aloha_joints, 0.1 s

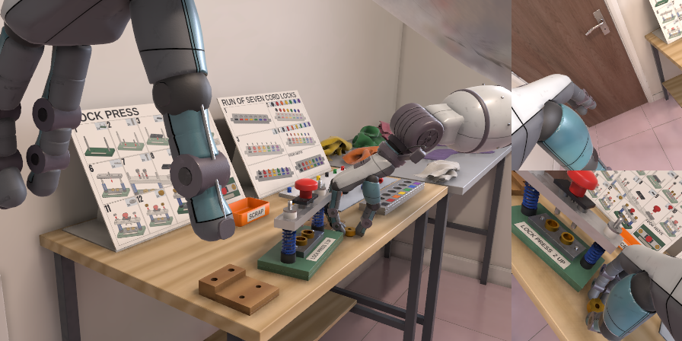R joints 122 79 -92 126 62 -55 41, 659 -328 20, 0 0 -100, 97 25 0, 19, tips 22 40 152, 34 79 154, 9 79 154. L joints 133 85 -63 122 86 -88 37, 598 428 306, 0 0 -100, -100 0 0, 119, tips 22 14 152, 30 -130 154, 6 -130 154. Torso joints 267. Base. Camera 396 625 387, 45 -86 -24, -88 -47 2
[2.324, 1.485, -1.108, 2.138, 1.496, -1.536, 0.644, 1.00, 0.022, 0.014, 0.152, 0.030, -0.130, 0.154, 0.006, -0.130, 0.154, 2.130, 1.383, -1.606, 2.199, 1.082, -0.958, 0.715, 0.16, 0.022, 0.040, 0.152, 0.034, 0.079, 0.154, 0.009, 0.079, 0.154, 0.267, 0.000, 0.000, 0.000]

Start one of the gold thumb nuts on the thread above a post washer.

[2.324, 1.486, -1.108, 2.138, 1.497, -1.536, 0.644, 1.00, 0.022, 0.014, 0.152, 0.030, -0.130, 0.154, 0.006, -0.130, 0.154, 2.141, 1.384, -1.594, 2.201, 1.101, -0.973, 0.706, 0.03, 0.023, 0.054, 0.148, 0.033, 0.071, 0.152, 0.009, 0.071, 0.151, 0.267, 0.000, 0.000, 0.000]
